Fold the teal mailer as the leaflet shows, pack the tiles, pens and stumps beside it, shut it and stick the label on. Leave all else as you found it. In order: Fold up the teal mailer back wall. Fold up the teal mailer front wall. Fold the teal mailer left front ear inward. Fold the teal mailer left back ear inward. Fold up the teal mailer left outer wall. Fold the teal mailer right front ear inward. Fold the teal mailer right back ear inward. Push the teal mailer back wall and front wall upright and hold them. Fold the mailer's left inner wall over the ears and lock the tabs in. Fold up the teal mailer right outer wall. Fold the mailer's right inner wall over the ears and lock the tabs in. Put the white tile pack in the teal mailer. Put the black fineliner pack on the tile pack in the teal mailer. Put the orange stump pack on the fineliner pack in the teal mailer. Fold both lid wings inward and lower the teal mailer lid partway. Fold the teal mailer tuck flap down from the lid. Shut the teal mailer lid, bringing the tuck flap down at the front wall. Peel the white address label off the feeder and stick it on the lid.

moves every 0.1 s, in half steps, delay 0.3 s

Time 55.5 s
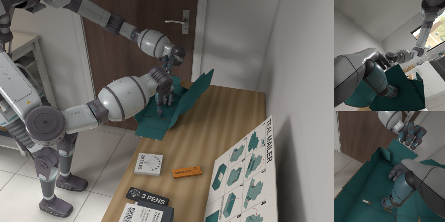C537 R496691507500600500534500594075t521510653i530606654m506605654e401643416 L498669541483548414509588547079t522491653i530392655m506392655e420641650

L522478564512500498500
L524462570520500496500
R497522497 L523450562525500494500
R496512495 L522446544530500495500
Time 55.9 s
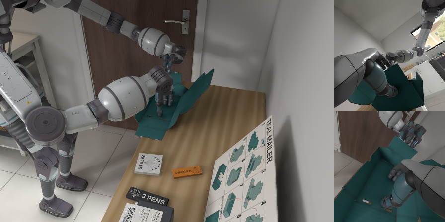C537 R496691507500600500534500594075t521510653i530606654m506605654e401643416 L499667548483550415509586550080t521492654i530392655m506392655e420637654

R493496492 L515452522534500494500t501500500
R491466486500502500500 L511454501537500493500
R490434482500504500500 L507456488537500493500t500499500i500502500m500502500
R486416481504504499500t500499500i500499500 L502466480537500493500t500498500m500501500
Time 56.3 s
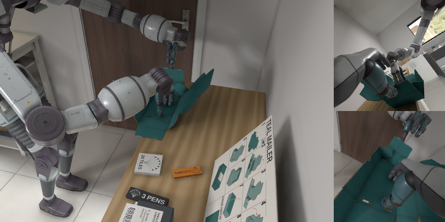C537 R495691506500600500534500594075t521511653i530607654m506606654e400643415 L504658560485566426511575565080t521492653i530392655m506392655e421623663

R479422479508504498500t500498500i500501500m500501500 L502480479537500493500t500491500i500506500m500503499
R464440478515502495500t500497500m500502500 L499496471537498493500t500498500i500501500m500501500
R450458474523502493500t500497500 L498510465538498495500t500495500i500504500m500503500
R435476472531500491500e407522443 L494522460538498495500t500503500i500498500m500500501
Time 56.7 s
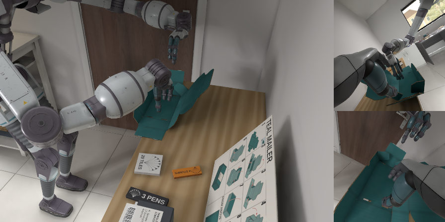C537 R494680503501600501536499593075t521511653i530607654m506606654e400640411 L505651558489582444515557581078t521492653i530393655m506393655e425614665

R427482472536500489500 L493526456537500493500m500499500
R422486472538498486500 L491528457537500493500
R423490474538498486500 L490532455537500493500
R427490474538498486500 L490534453531498492500
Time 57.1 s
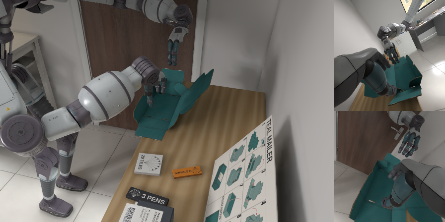C537 R482668499507598518536480591079t521508653i530608654m506608654e381643397 L505654552494596472516529594072t521488653i530396655m506395655e432607662

R428496476538498488500 L487540445524498495500
R434510476540498488500 L483546438514500498500
R442524480540500488500 L482552434
R453540483536500489500 L484562442502500499500
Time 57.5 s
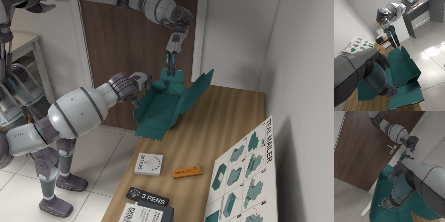C537 R469665495516590540532457584079t521508653i530608654m506608654e363647391 L503660544498600493517507598075t521490653i530394655m506394654e438606656

R462548486534500488500 L488570455
R472544490526500490500 L492578473
R482532495517500495500 L494580487
R493516498508500498500 L496570495
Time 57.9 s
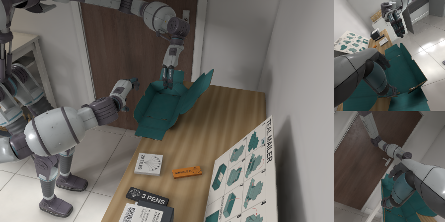C537 R457668492523575562527434570079t521508653i530608654m506608654e340656393 L500670532499600500517500599075t521490653i530394655m506394654e443611647

R498508501 L499558498
L500544500
L500534500
L500522500
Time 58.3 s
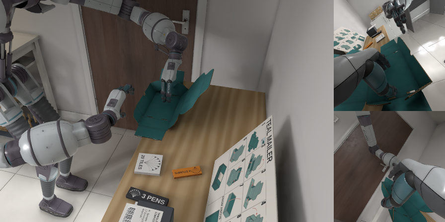C537 R453674491527564571523424560079t521508653i530608654m506608654e330664401 L499687528499600500516500599075t521490653i530394655m506394654e443619643

L500524500
hold
L501526502
Lt500499500
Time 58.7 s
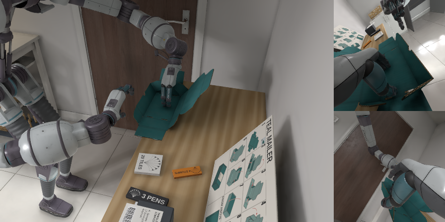C537 R452674491527565571523424560079t521508653i530608654m506608654e330664401 L499691528500600500516500599075t521490653i530395654m506395654e442620642

hold
Lm499498501
Lt500498500i500498500
R506500498
R508500500
R508502500
Li500498501
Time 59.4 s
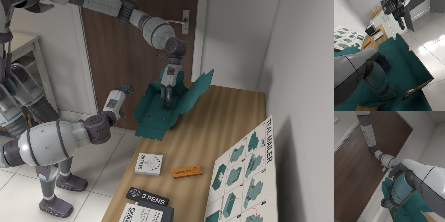C537 R452674491527565571523424560079t521508653i530608654m506608654e330664401 L499691528500600500516500599075t522491653i530395654m506395654e443621642

Lm499498502
Lt499497501i500497501
R506504500 Lm499497501
R511510503e507502502
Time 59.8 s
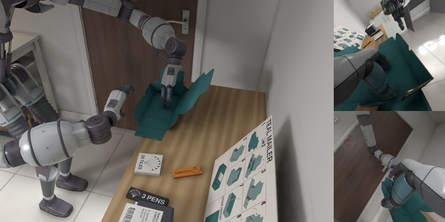C537 R453674491527565571523424560079t521508653i530608654m506608654e331664401 L499691528500600499517501599075t522491653i530395655m506395654e443621642

R519518509e515508508 L500526500
R531526513502500499500e522514518 Lt500499500i500496500m499498501
R541530512 Lt500497500i500500499m500501500
R551524503 Lt500493500i500503500m500502500
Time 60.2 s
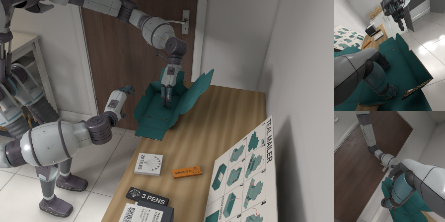C537 R454675491527565571523424561079t521508653i530608654m506608654e331664402 L499691528500600499516501599074t521490654i530395655m506394655e442621642

R557512495 Lt500491500i500504500m500503500
R562500491 Lt500492500m500502500
R566488496 Lt500493500i500502500m500501500
R566482505502502499500e559498513 Lt500495500
